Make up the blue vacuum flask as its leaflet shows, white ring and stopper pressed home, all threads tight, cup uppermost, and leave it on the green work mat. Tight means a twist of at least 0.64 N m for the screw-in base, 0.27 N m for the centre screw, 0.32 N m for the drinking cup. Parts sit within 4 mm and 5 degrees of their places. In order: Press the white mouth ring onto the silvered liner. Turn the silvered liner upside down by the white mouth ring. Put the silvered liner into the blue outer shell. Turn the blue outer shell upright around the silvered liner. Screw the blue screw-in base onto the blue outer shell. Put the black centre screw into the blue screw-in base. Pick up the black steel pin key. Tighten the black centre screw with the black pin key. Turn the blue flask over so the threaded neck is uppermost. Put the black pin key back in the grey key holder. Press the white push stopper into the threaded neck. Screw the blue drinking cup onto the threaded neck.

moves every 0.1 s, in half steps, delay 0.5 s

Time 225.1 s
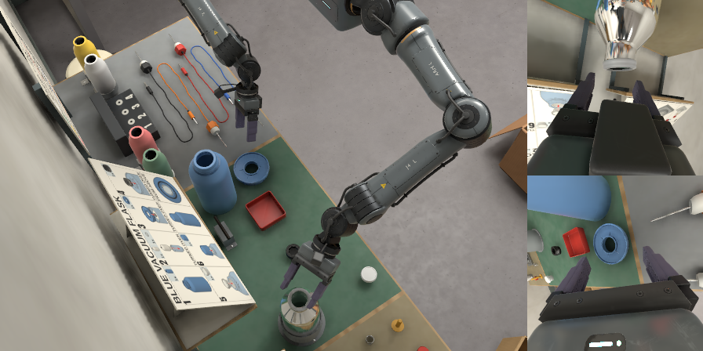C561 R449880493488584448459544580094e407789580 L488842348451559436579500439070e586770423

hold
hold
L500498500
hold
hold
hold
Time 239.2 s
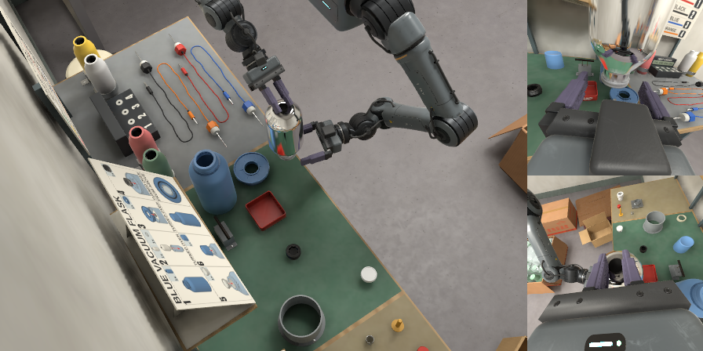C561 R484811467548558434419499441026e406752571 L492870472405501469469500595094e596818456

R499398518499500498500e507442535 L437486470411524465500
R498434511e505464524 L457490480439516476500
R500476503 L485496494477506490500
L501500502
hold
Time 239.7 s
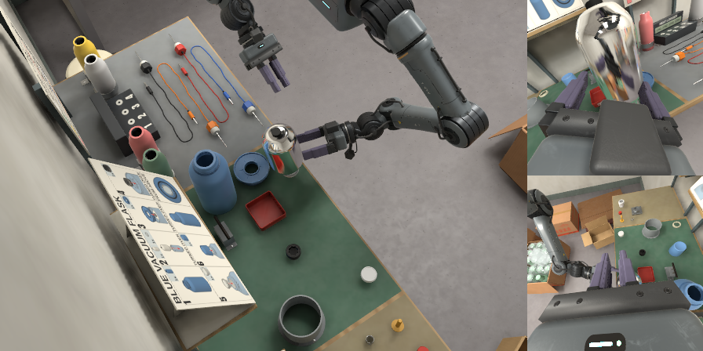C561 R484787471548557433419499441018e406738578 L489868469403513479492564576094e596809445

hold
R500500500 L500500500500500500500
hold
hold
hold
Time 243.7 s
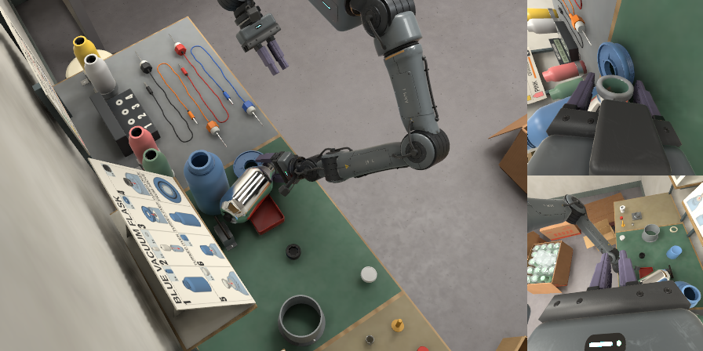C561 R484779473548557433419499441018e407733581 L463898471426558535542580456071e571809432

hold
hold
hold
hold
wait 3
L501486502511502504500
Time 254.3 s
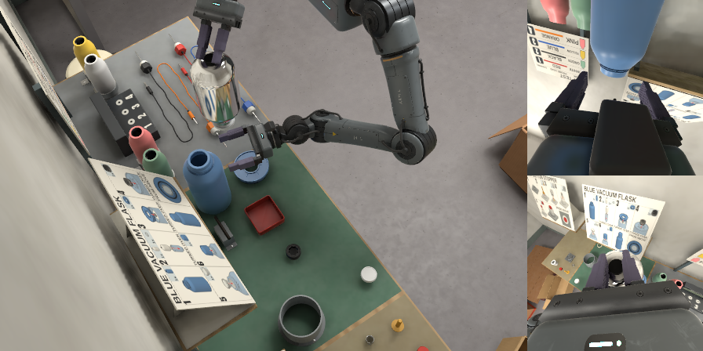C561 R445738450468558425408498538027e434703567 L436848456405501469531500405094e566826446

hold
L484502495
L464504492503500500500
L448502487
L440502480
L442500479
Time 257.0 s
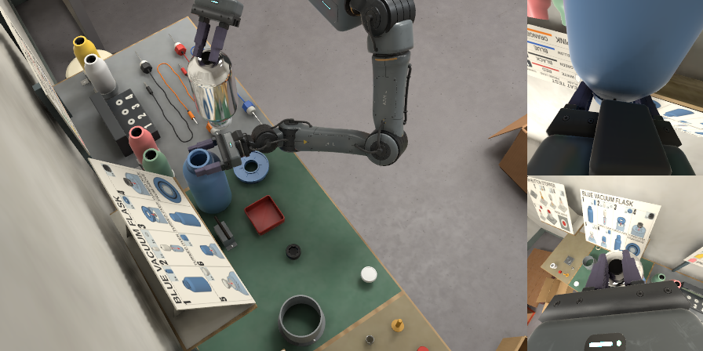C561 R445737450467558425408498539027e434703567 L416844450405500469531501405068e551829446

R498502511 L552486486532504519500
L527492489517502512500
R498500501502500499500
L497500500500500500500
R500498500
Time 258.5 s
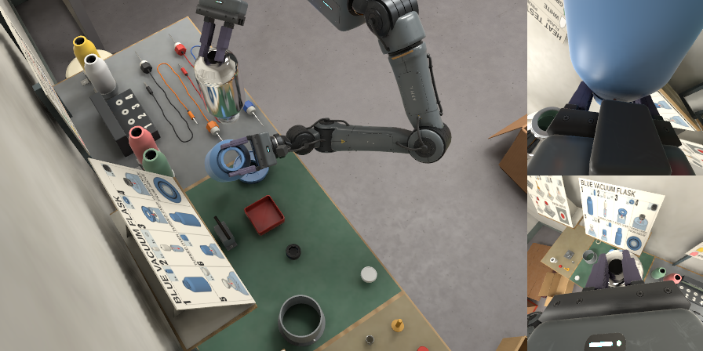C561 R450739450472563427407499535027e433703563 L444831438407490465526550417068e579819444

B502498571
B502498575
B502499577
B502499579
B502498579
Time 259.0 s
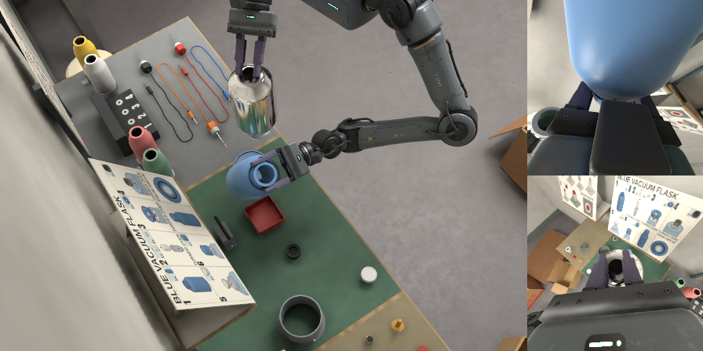C561 R477739435490563423401499512027e433703542 L475831422418490443545550426068e601819458

B502498578
B503498576
B503498573
B502498570
B501499565
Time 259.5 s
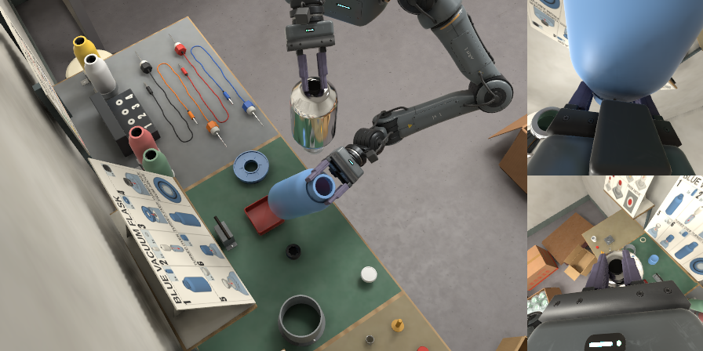C561 R511739426511563423401499484027e440703515 L512831413437490423564550441068e626819485

B502499559
B502499553
L499498498 B501499546
B501499538
B501499530
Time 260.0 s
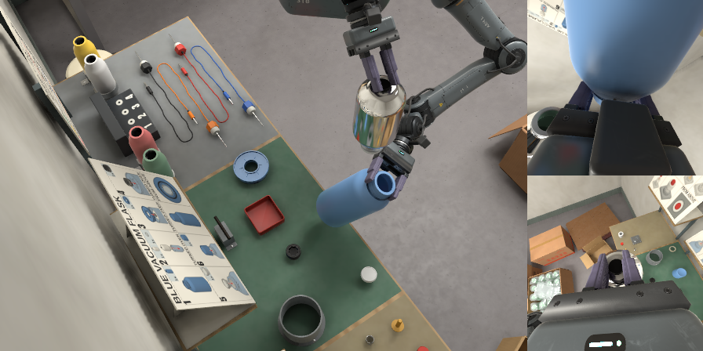C561 R549739428534563430410499456027e453703493 L554832416463490408578550463068e640819516

B501499521
B500500512
hold
hold
hold
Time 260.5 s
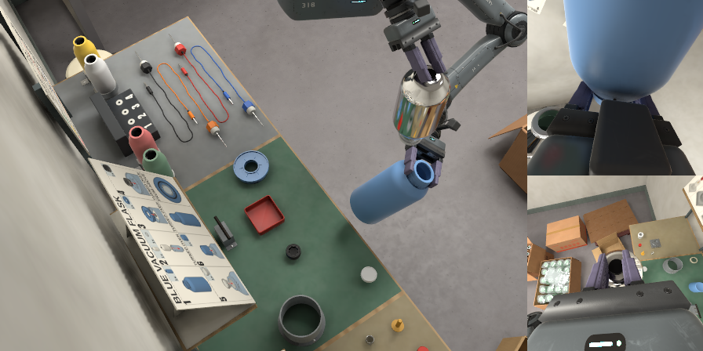C561 R566739433544563435418499443027e463703482 L573831422476490403583550475068e644819536

hold
hold
R496500501 L490512500504504515500
R492502499500498500500 L480524500507506532500
R493502500500496500500 L475534504509506546500
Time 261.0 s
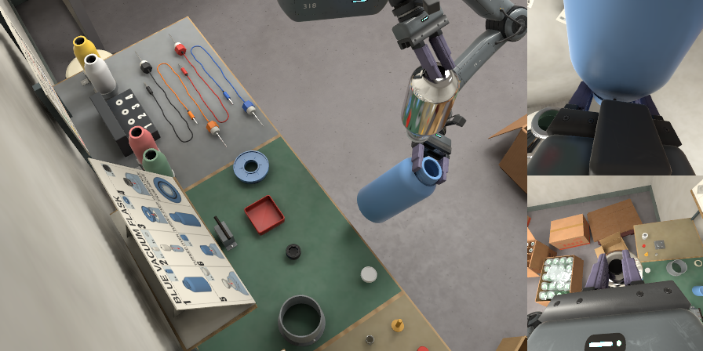C561 R569739433545563436419499441027e465703481 L575831423479490403583550476068e645819538

R494502502500496500500 L478540507513506553500
R497502502500496500500 L480542507515508556500
R500504503500494500500 L480546507515508556500
R500504503 L480544507512506556500
R497502502500496500500 L479544508513506558500
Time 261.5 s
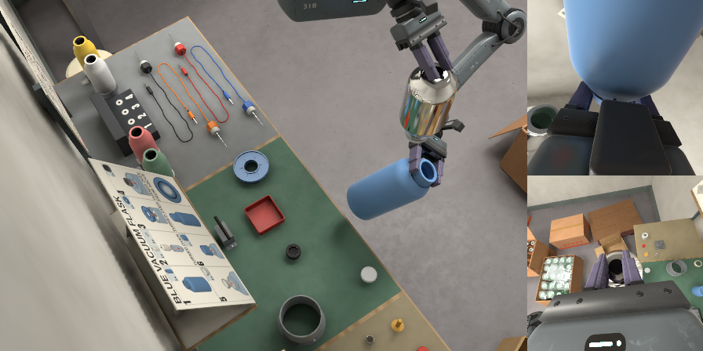C561 R568739433546563437420499440027e463703480 L572836423477490403570568477068e641823539

R497502502500494500500 L479544508515508556500
R498504501499494498500 L480544507515508556500
R500504503500496500500 L480544507515508556500
R498504504500496500500 L480544507516508558500
R497504502500494500500 L480544507516508558500
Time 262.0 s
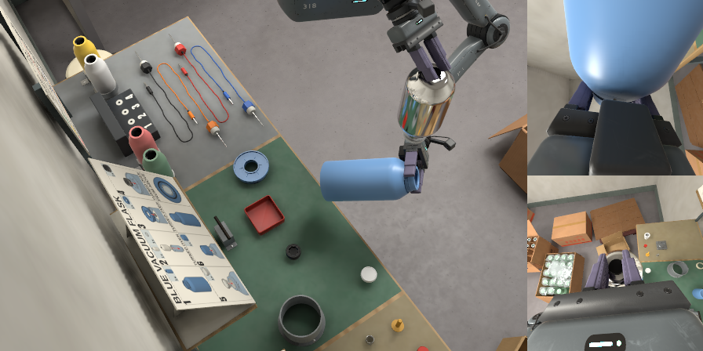C561 R567741434549563439423499437027e460704479 L566849425476490403521596485068e632831543

R497504502500494500500 L480546507517506555500
R497504502500494500500 L480544507517506555500
R498506501500494500500 L480544507518508557500
R498506501500494500500 L480544507518508557500
R497504502500494500500 L482544506517508555500
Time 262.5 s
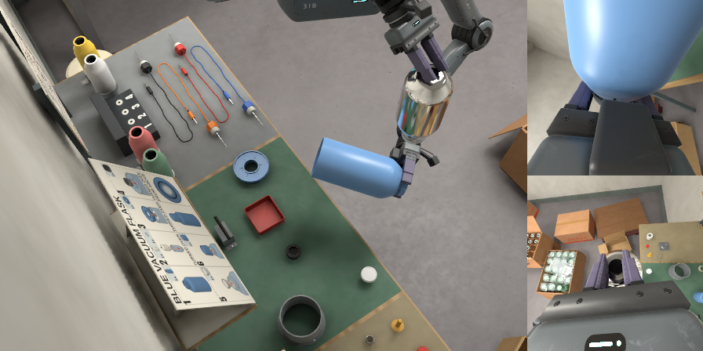C561 R567742435552562442426499433027e457706478 L561861428474490404466594500068e623837547

R497504502499494498500 L482546509517508555500
R497506502499494498500 L483544508518508557500
R497508502500492500500 L483544508519508556500e468510501
R494510502500490500500 L486544508520508553500
R492516499499488498500 L495540506522508549500
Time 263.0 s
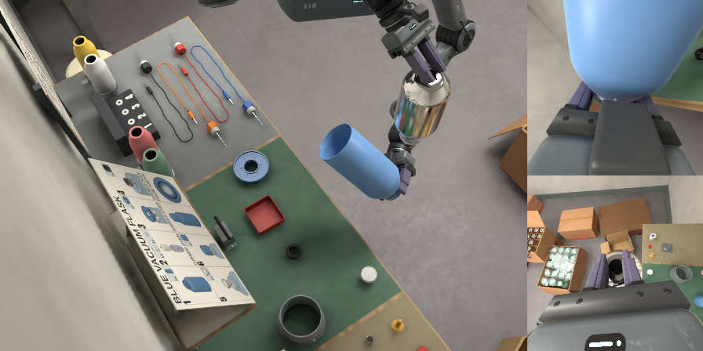C561 R566744436556562445430499428027e454708476 L554875430472491404420557518068e612841551

R489524498498484497500 L504532505523510543500
R488534497499482496500 L515504504518510524500
R488534494499484496500 L523476500511510504500
R494522495499490498500 L519476498
R496510498 L509488498502502499500
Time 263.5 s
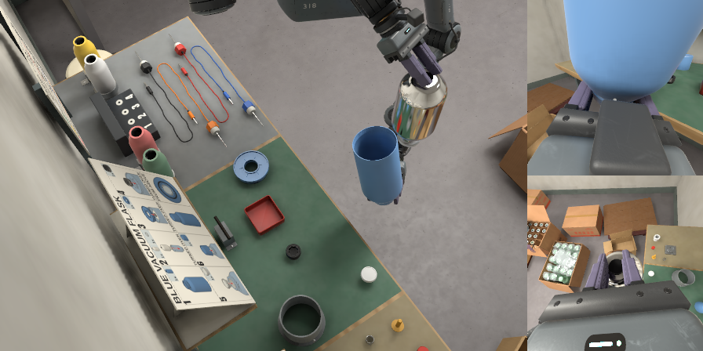C561 R564747436560561449436499423027e449712474 L551886432469494405405510530068e604844553

L500496500500500500500
hold
hold
hold
R503508500501500502500
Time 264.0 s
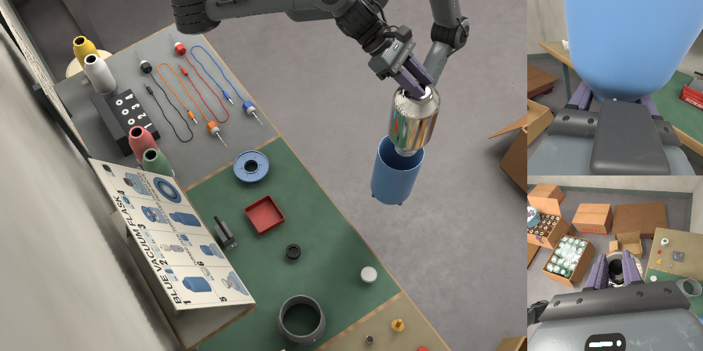C561 R562754435567560456446499416027e441720470 L555884433464500407407497536068e611842555

R504518499502500503500
R506522498502500503500
R504522499504500505500
R503528500
R500536500
R498554501e496520491
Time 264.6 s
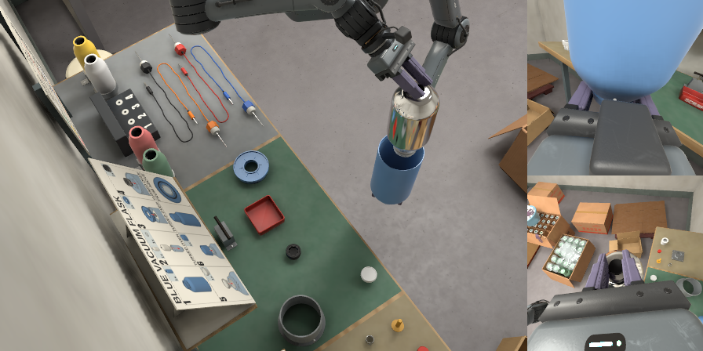C561 R562756435567561457446500416027e442720470 L555884433464500407407497536068e611842555

R497568500
R498574501
R498574501
R497574500
R497574500
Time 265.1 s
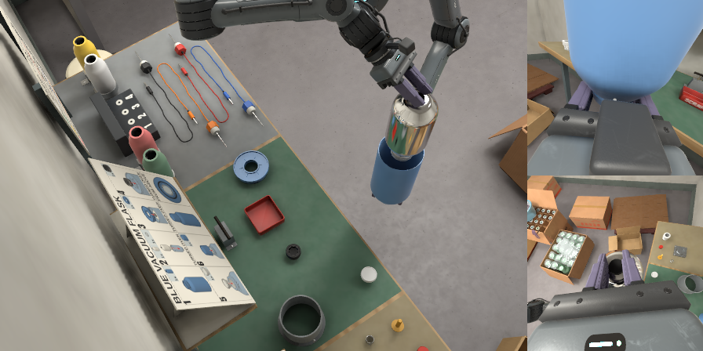C561 R563765435565563458446500416027e444724467 L555884433464500407407497536068e611842555

R497574502
R497576502e502536489
R497574500
R497574500
R498574501
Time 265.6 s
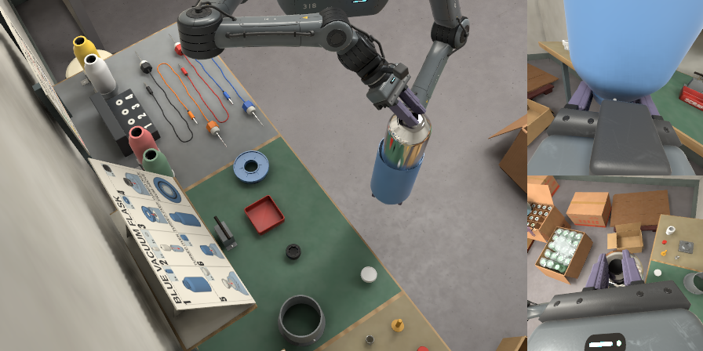C561 R563786435565563457446500416027e443735463 L555884433464500407407497536068e611842555

R498572501
R498568501
R498562501
R497544500e505520496
R498528501e502510499
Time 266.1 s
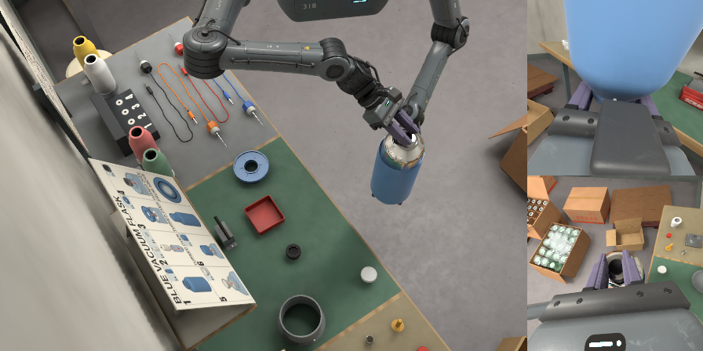C561 R562808435565563457446500416027e443747460 L555884433464500407407497536068e611842555

R500512500
hold
hold
hold
R500498500500500500500
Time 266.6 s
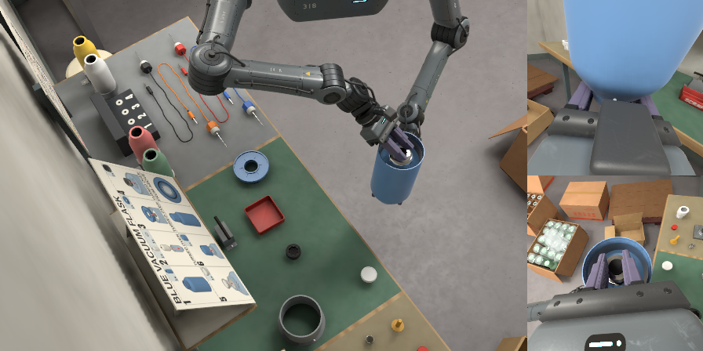C561 R562824435565563457446500416027e444756458 L555884433464500407407497536068e611842555

hold
hold
hold
R502502499500500500523
hold
hold
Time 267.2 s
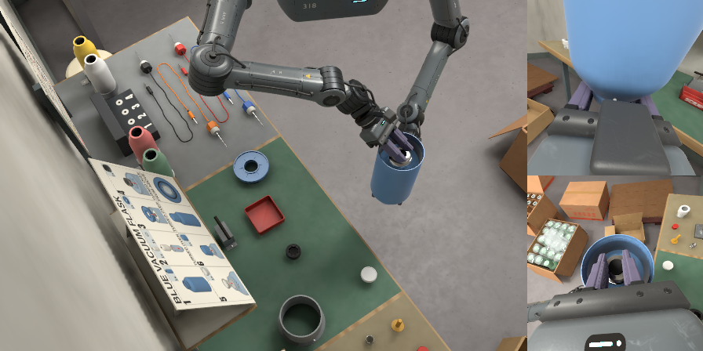C561 R562824436565563457446499416027e444756458 L555884433464501407407497536068e611842555

hold
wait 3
R500488500
R500474500
R499458498
R499442498
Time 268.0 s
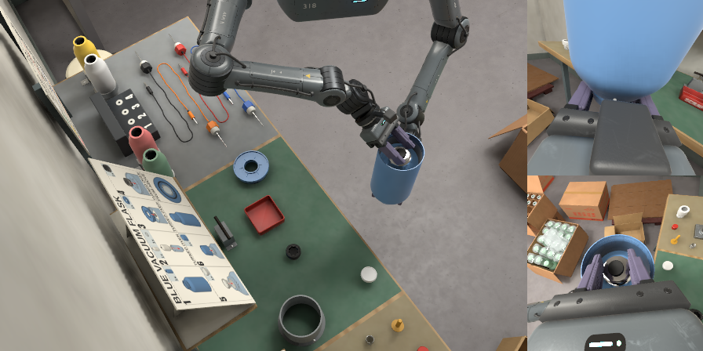C561 R562825435565563457446499416050e444756458 L555884433464500407407497536068e611842555

R473434498503506500500
R438432497506516498460
R406458498508524497460e429466526
R387496500508530497460e420486530
R388532502506534495500e423514528
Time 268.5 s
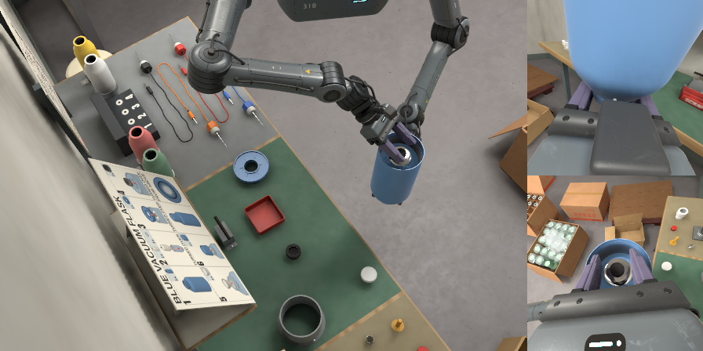C561 R562816435565563457446499416050e443751459 L555884433464500407407497536068e611842555

R397560500504534495500e429540526
R407578500502532496465e443552521
R413590501502530496500e447558523
R421594502500528497500
R425598504500528497500
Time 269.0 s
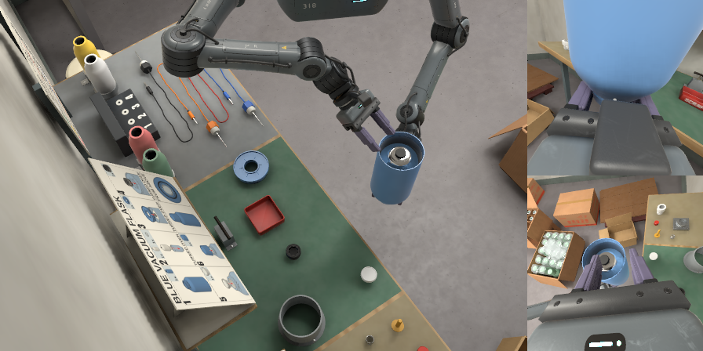C561 R539808435557563448430505429049e424746466 L555884433464500407407497536068e611842555

R423600508504528499500
R421598515507528502500e467550530
R420594523514528505500e475536524
R417592530519528506500
R416590538523528508500
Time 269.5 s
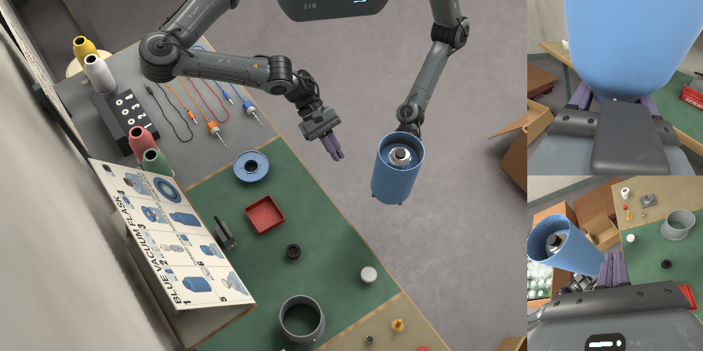C561 R515831436543563435413510452003e409764473 L555884433464500407407497536068e611842555

R416586548530526510500
R418582557539526508500e490520513
R415578564543526507500e491512512
R413574568548526507500
R416572574552526506500
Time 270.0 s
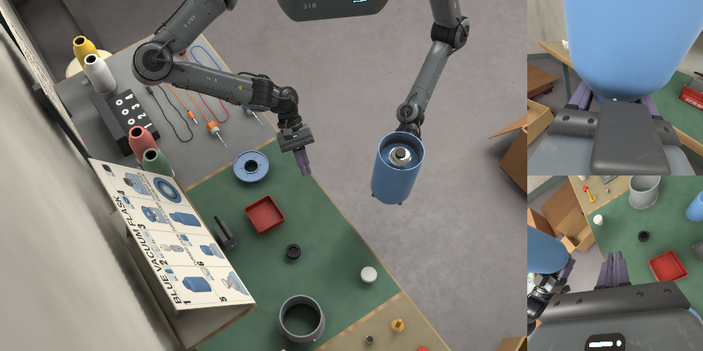C561 R490860444520574436402510482003e402775481 L555884433464500407407497536068e611841555

R421572575551524504500
R426574571548522501500
R442568556537518499500
R463556538524512499500
R480538520514506499500
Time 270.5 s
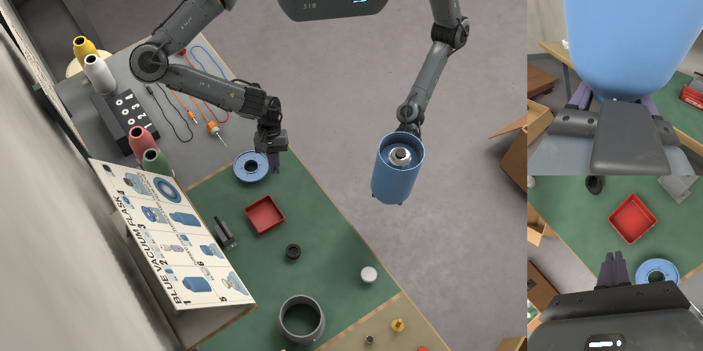C561 R467882462502595469401506510003e397779486 L555884433464500407407497536068e611841555

R492516506507502500500
R497504500
hold
hold
R497508502
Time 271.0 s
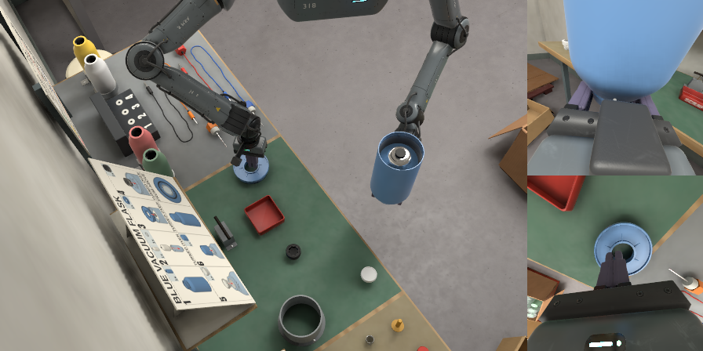C561 R453899476500600499403501525003e395784491 L555884433464500407407497536068e611842555

R492516503e502502499
R494526505
R498530501
R502526499
R500516497500500500536
